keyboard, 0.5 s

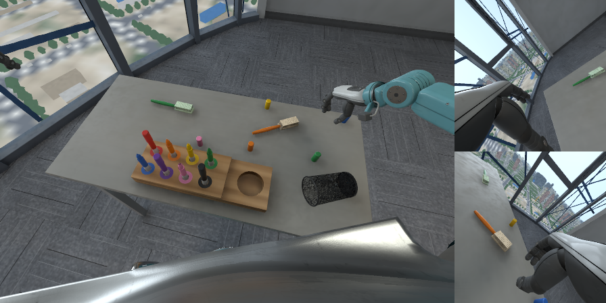R 341 509 439, 0 100 2, -41 -2 91, 37, tips 15 21 125, 21 73 126, 4 73 125. L -493 308 349, 0 99 14, 1 14 -99, 96, tips 15 12 123, 21 -106 124, 4 -106 125. Base. Head -10 60. Camera 616, 0 86 51, 100 0 0

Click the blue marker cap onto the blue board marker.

R> d87 f23 w48 i1 e11 j1 x1
